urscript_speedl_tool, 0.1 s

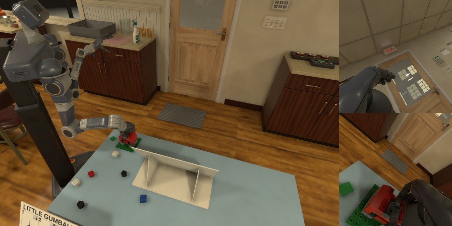R -252 865 872, 0 100 -1, 31 1 95, 8, tips 18 31 107, 18 62 108, 6 45 65, -10 42 58, -21 41 52. L -457 507 1524, 69 37 62, -28 93 -25, 96, tips 15 12 123, 21 -106 124, 4 -106 125, -13 -107 122, -28 -104 102. Base. Camera 955, 2 61 79, 100 -3 0

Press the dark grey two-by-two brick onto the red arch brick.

speedl(in_tool([-0.006, 0.004, 0.022, 0.00, 0.00, 0.00]), a=5) # right
rq_move(255) # right
set_thumb([0.000, 0.000, 0.000]) # right
set_index([0.000, 0.000, 0.000]) # right
set_middle([0.000, 0.000, 0.000]) # right
set_ring([0.000, 0.000, 0.000]) # right
set_little([0.000, 0.000, 0.000]) # right
speedl(in_tool([0.000, 0.000, 0.000, 0.00, 0.00, 0.00]), a=5) # left
rq_move(0) # left
set_thumb([0.000, 0.000, 0.000]) # left
set_index([0.000, 0.000, 0.000]) # left
set_middle([0.000, 0.000, 0.000]) # left
set_ring([0.000, 0.000, 0.000]) # left
set_little([0.000, 0.000, 0.000]) # left
set_base([0.000, 0.000, 0.00])
